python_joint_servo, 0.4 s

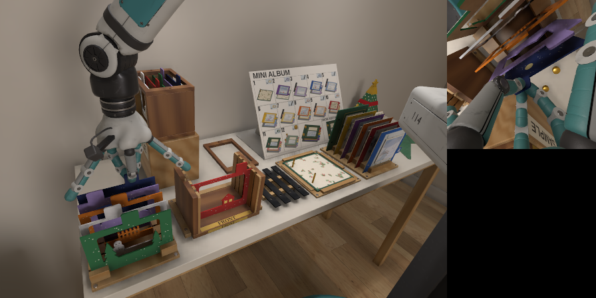R joints 2 53 83 0 44 51, 678 -18 140, 0 0 -100, 61 -79 0, 2, tips 0 -4 145, 113 -37 129, 7 10 147, -7 10 147, -113 -37 129. Torso joints 785. Camera 422 385 486, 12 -85 -52, -98 -17 5
arm.servo_j([0.029, 0.924, 1.442, -0.004, 0.773, 0.883])
arm.gripper.move(0.002)
arm.move_thumb(0.000, -0.004, 0.145)
arm.move_index(0.113, -0.037, 0.129)
arm.move_middle(0.007, 0.010, 0.147)
arm.move_ring(-0.007, 0.010, 0.147)
arm.move_little(-0.113, -0.037, 0.129)
torso.move(0.785)

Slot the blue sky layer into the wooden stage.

arm.servo_j([0.029, 0.873, 1.456, -0.004, 0.810, 0.882])
arm.gripper.move(0.000)
arm.move_thumb(0.000, 0.005, 0.139)
arm.move_middle(0.003, 0.003, 0.142)
arm.move_ring(-0.002, 0.003, 0.143)
